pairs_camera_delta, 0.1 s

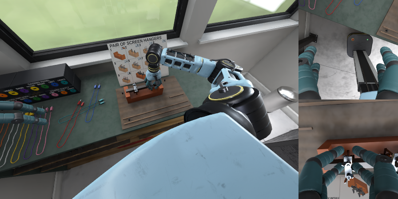R 24 -89 635, 0 52 85, -97 22 -13, 14, tips 18 -15 131, 19 15 131, -19 15 132, -19 -15 131. L -343 78 245, 0 52 85, 81 -50 31, 112, tips 19 66 131, 19 -66 131, -19 -66 131, -19 66 131. Base. Head -36 58. Camera 629, 0 -52 -85

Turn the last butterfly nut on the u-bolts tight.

R: position x=-12 y=-1 z=+1 rotation rx=+0.4 ry=+20.9 rz=+34.1 thumb thumb_x=+0 thumb_y=+0 thumb_z=+0 index index_x=+0 index_y=+0 index_z=+0 middle middle_x=+0 middle_y=-1 middle_z=+0 ring ring_x=+0 ring_y=+0 ring_z=+0 | L: position x=+0 y=+0 z=+0 | base forward=+0 left=+0 turn_left=+0.0
